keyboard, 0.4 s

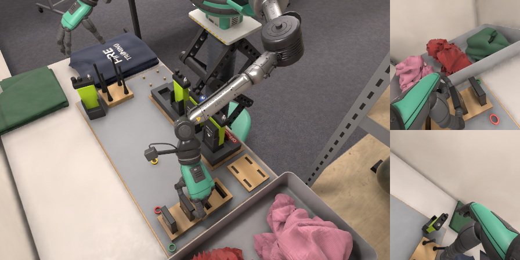R -355 500 732, 0 100 0, -82 0 -57, 96, tips 15 -12 123, 21 106 124, 4 106 125, -13 107 122, -28 104 102. L -23 697 285, -22 96 -15, -58 -1 81, 33, tips 16 -14 110, 16 -80 109, 7 -44 74, -10 -40 66, -21 -39 60. Base. Camera 786, 0 79 62, 100 0 0

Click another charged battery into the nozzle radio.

L> x18 thumb 3 -32 -10 index 5 29 -10 middle 0 0 -4 ring 0 0 -4 little 1 0 -3
